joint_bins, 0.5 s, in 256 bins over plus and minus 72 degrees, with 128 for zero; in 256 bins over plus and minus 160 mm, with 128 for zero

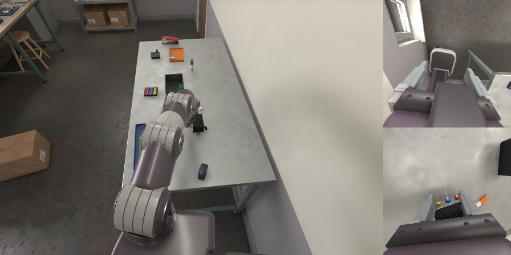R joints 98 78 13 48 26 26 50, 21 -774 872, 14 -32 -94, 16 -93 34, 58. L joints -29 36 19 96 0 29 29, 413 -11 1015, 0 0 -100, 0 -100 0, 94. Torso joints 846. Camera -54 -78 1714, 4 -61 -79, -100 -7 0

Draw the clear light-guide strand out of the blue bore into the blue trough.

127 144 121 115 125 131 133 53 128 128 128 128 128 128 128 255 128
